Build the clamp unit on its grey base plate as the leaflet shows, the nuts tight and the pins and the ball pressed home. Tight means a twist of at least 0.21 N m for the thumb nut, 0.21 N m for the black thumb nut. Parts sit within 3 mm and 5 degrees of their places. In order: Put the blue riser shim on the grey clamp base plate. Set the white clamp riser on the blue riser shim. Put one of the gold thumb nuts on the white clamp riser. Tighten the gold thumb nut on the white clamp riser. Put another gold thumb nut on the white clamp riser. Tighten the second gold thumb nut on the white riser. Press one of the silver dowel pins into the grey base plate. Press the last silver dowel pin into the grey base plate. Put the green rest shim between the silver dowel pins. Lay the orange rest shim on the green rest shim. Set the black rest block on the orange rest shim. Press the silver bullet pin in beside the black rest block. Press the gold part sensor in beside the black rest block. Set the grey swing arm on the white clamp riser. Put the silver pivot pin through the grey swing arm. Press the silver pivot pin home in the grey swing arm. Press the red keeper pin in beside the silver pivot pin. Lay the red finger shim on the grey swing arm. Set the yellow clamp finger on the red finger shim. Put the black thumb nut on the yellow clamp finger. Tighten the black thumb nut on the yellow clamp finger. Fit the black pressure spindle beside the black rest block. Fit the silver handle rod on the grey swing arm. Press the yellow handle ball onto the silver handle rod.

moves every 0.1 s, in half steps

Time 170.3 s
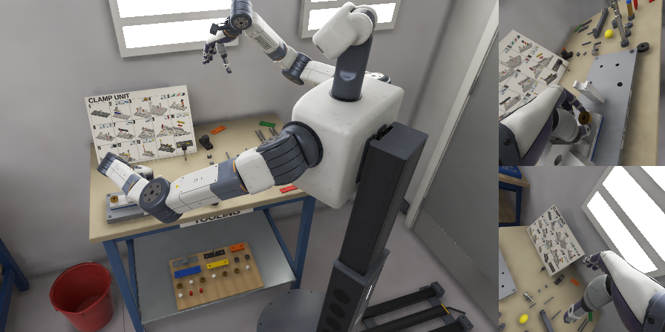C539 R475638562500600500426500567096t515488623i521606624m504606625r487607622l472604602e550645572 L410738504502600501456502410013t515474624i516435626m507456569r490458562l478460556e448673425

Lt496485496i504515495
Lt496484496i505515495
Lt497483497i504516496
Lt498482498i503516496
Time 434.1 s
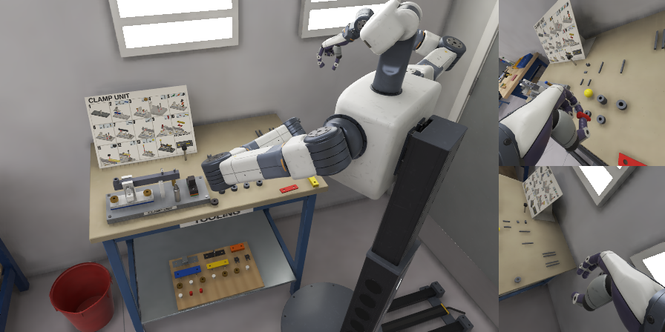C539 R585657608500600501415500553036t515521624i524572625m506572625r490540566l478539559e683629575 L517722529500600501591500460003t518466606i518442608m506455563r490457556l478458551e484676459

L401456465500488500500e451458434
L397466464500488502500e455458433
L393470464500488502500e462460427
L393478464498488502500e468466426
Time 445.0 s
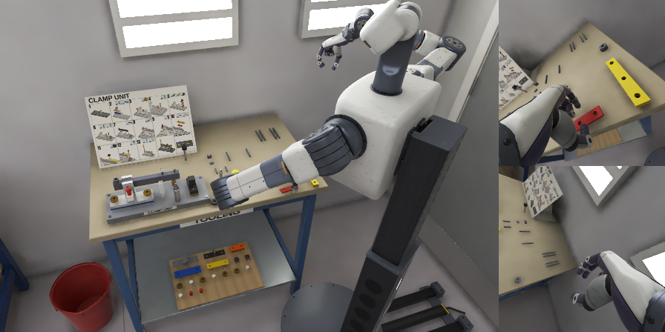C539 R585657608500600501415500553036t515521624i524572625m506572625r490540566l478539559e683630575 L546748525499600501542502409021t517478606i517428608m506457574r490460566l478461560e491688452

hold
L500502500
L498508502
L498512502498500500500
L498512500
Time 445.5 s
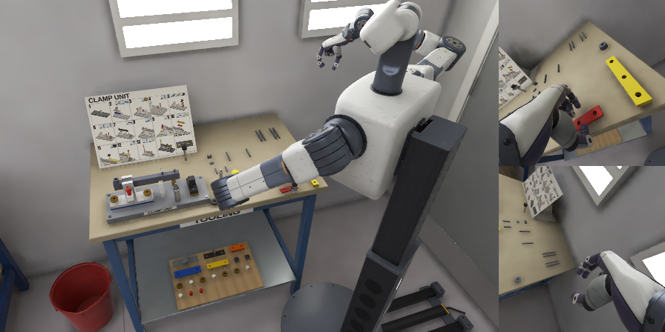C539 R585657608500600501415500553036t515521624i524572625m506572625r490540566l478539559e683630575 L546750525499600500542501409021t517478606i517428608m506457574r490460566l478461560e491688452

L500512500
L498512500
L500512500
L500512500
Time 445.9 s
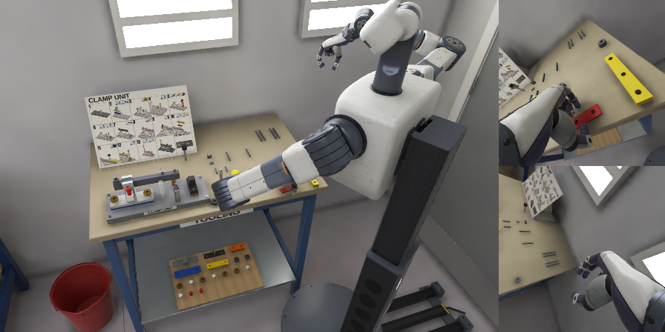C539 R585657608500600501415500553036t515521624i524572625m506572625r490540566l478539559e683630575 L545753525499600500542501409021t517478606i517428608m506457574r490460566l478461560e491689451

L500512500
L500512500498500500500
L500512500
L500512500
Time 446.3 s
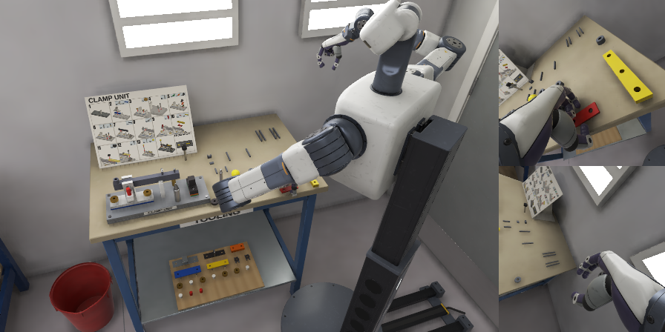C539 R585657608500600501415500553036t515521624i524572625m506572625r490540566l478539559e683630575 L545755525499600500542500409021t517478606i517429607m506457574r490460566l478461560e492690451

L500500500
hold
hold
hold
Li500499501
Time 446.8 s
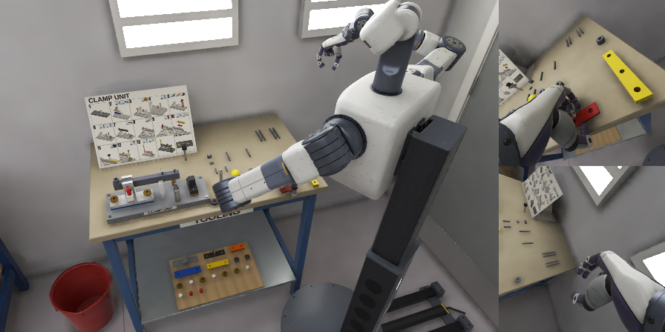C539 R585657608500600501415500553036t515521624i524572625m506572625r490540566l478539559e683630575 L545755525499600499542500409021t517478606i517428607m506457574r490460566l478461560e492690451

hold
Lt500499500i500500501
Lt500495500i500505500
hold
Lt501496500i501505500
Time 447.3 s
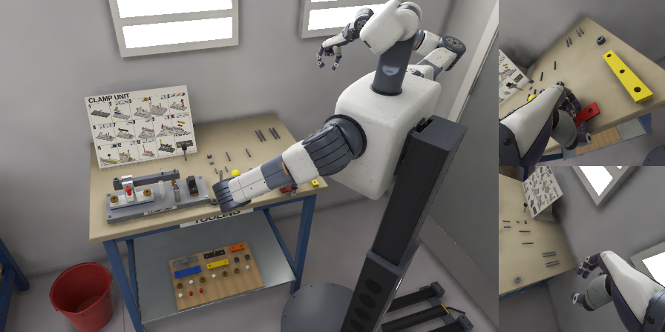C539 R585657608500600501415500553036t515521624i524572625m506572625r490540566l478539559e683630575 L545755525499600499542500409015t517474606i517432608m506457574r490460566l478461560e492690451

Li501505500
Li500505500
Lt500498500i500505500
Lt500497500i501505500
L500502500t500500499i500501500
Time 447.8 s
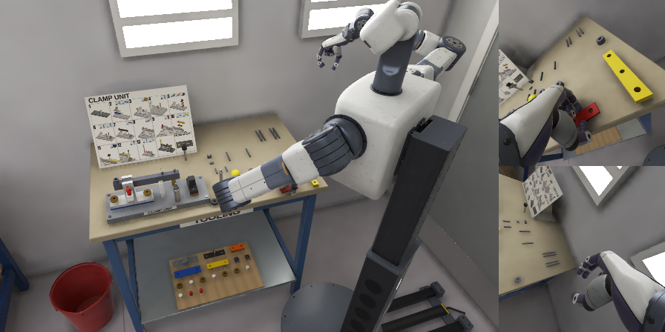C539 R585657608500600501415500553036t515521624i524572625m506572625r490540566l478539559e683630575 L545754525499600499542500409010t517472607i518437608m507457574r490460566l478461560e492690451

Lt500498498i500503498m500500498r500499498l500500498
Lt500497498m500500497r500500497l501500497
Lt500496499i501504498m500500497r500500497
Lm500500497r500500497l501499497
Lm500500497r500500497
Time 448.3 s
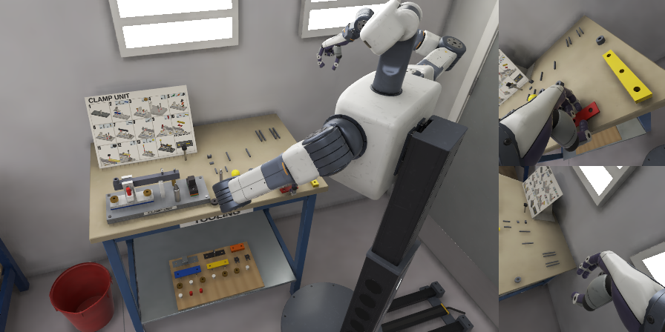C539 R585657608500600501415500553036t515521624i524572625m506572625r490540566l478539559e683630575 L546755525499600499542500409010t518471606i518436608m507457570r490460563l479461556e492690451

Lm500500497r500500497l500500498
Lm500500497r500500497l500500498
hold
L500498502m500500497r500499498l500499498
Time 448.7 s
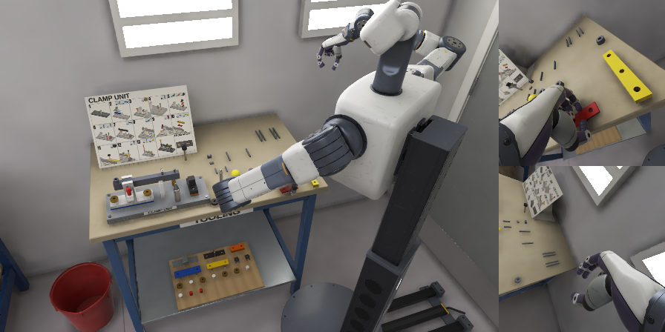C539 R585657608500600501415500553036t515521624i524572625m506572625r490540566l478539559e683630575 L546755525499600499542500409010t518471606i518436608m507456567r490460559l479460554e492690451

L500494502
L500490502
L500486500m500499499r499499499l500499499
L498482500
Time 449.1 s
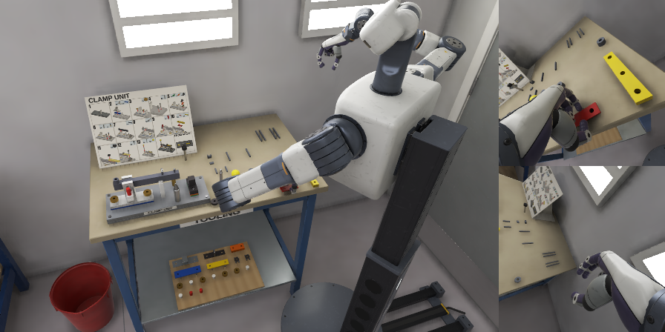C539 R585657608500600501415500553036t515521624i524572625m506572625r490540566l478539559e683630575 L546753525499600499542500409010t518471607i518436608m507456565r490459558l478459552e492690451

L500480500
L500482500
L500484500
L500490500
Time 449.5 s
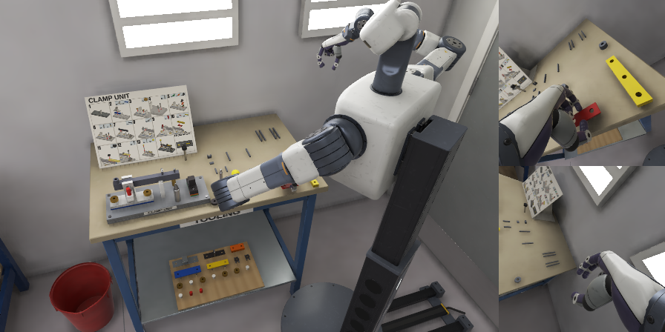C539 R585657608500600501415500553036t515521624i524572625m506572625r490540566l478539559e683630575 L545749525499600499542500409010t518471607i518436608m507456564r490458557l478459552e491689451

hold
hold
L500500500
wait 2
L498488500
L492472501
